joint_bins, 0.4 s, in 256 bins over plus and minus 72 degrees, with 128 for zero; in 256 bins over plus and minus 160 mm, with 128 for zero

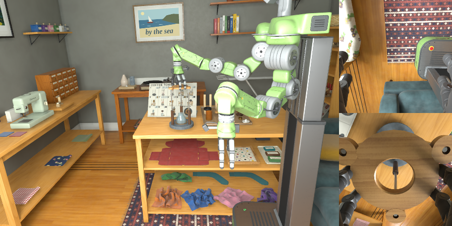R joints 20 40 52 22 115 152 -27, 603 -397 309, -1 0 -100, -55 84 0, 110, tips 19 -64 147, 18 62 147, -18 57 149, -18 -58 149. L joints 48 -25 84 59 72 -161 114, 325 475 207, 1 0 -100, 0 -100 0, 126, tips 18 74 147, 18 -74 147, -18 -74 147, -18 74 147. Torso joints 745. Base. Camera 394 1386 685, 15 -94 -31, -99 -14 -5

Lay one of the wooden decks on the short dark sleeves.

128 119 119 136 146 106 146 193 128 128 128 129 127 128 129 128 128 129 127 128 128 127 131 126 129 127 129 255 128 128 128 128 128 128 128 128 128 128 128 128 124 128 128 128
